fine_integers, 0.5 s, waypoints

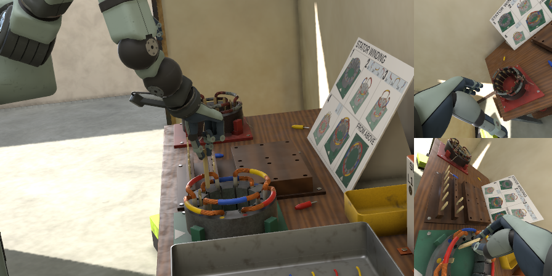R 352 -386 161, 0 1 -100, 91 41 1, 1, tips 13 28 104, 13 47 106, 6 36 61, -8 34 54. L 424 234 298, 1 0 -100, -100 0 -1, 81, tips 13 10 103, 18 -89 104, 3 -89 105, -11 -90 102. Base. Camera -48 -1507 574, 32 89 -31, 92 -37 -10
35161,-38636,16054,-17025,-26366,-190,130,1266,2794,10442,1335,4729,10591,569,3639,6124,-831,3375,5433,42421,23353,29774,-22154,22172,-67,8060,1262,1028,10332,1774,-8899,10427,335,-8948,10526,-1055,-9013,10209,0,0,0

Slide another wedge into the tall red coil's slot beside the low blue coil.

35080,-38231,15034,-16957,-26342,-106,0,1282,2976,10446,1342,4546,10536,550,3699,6158,-832,3375,5424,42421,23393,29769,-22213,22230,4,8060,1261,1028,10332,1774,-8899,10427,335,-8948,10526,-1055,-9013,10209,-13,20,2
